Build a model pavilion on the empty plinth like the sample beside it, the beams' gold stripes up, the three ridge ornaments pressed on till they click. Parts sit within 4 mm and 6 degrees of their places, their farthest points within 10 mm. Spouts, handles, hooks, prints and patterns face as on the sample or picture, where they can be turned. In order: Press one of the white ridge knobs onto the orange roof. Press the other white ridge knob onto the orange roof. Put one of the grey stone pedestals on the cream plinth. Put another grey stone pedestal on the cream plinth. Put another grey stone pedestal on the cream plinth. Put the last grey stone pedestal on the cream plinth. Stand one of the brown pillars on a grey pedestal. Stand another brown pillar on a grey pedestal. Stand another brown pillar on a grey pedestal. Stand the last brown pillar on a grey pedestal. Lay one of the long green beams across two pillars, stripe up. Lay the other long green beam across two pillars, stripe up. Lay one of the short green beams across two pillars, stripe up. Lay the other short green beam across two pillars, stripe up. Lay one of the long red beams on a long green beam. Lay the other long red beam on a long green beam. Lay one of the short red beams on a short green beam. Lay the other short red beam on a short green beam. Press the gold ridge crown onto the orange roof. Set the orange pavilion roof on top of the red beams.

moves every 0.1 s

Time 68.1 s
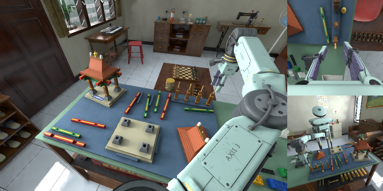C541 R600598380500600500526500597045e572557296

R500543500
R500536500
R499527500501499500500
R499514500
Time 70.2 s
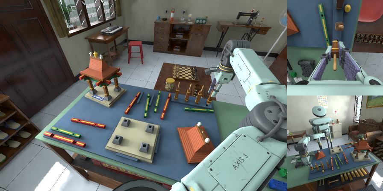C541 R598606377500600501525499597017e576560290

R470490469
R461495467
R455496467499501501500
R452496469
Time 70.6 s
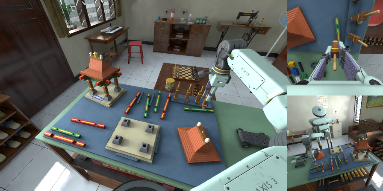C541 R585603365501600501525499597017e583557274

R452496472
R450495475
R449496476
R447496476
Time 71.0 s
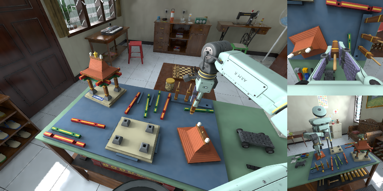C541 R561601352501600501526499597017e584554266

R447495477
R448495479
R446496479499500501500
R446496480
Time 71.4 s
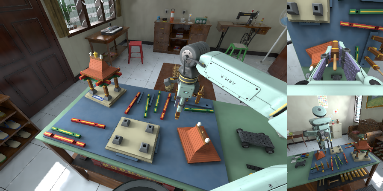C541 R539599343501600500526499597017e583550265

R445495481
R446495481
R446495481
R446495482e490495526
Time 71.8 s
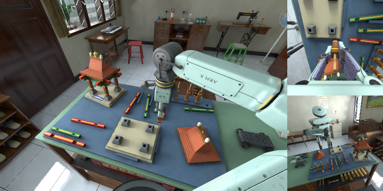C541 R516597335501600500526500597017e579545271

R445495482499501501500e489501533
R445496483e484498536
R445496483e480501541
R446495484e476497541
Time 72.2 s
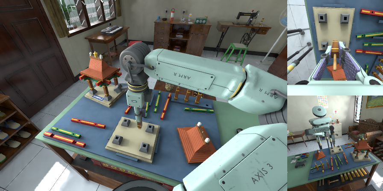C541 R496595328501600500527500596017e573544286

R447496484e472497541
R454500486500500501500e473502538
R462506488e477502530
R476514493
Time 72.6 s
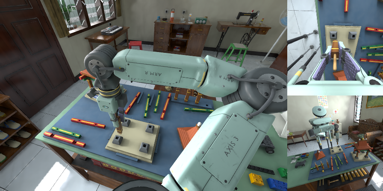C541 R473595321500600499527500596017e561543302

R488519496
R495514498
hold
hold
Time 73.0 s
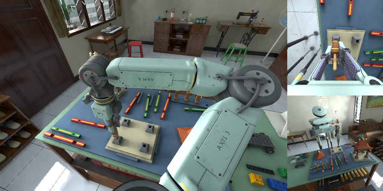C541 R470601320500600499527501596017e559544305

hold
R501503502500501500500
R502507503500502501500
R501509502500502501500
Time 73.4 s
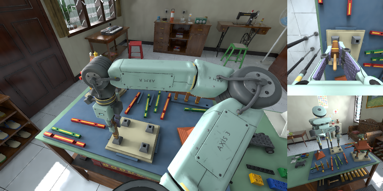C541 R471602321499600499529501596017e560545305

R501508501
R500509500
R500510500
R500511500
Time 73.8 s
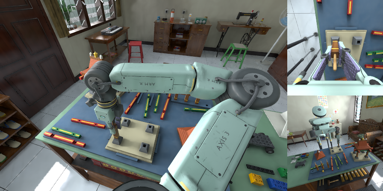C541 R470606321499600499529501596017e560546305

R500512500
hold
hold
R501504500
R501502500
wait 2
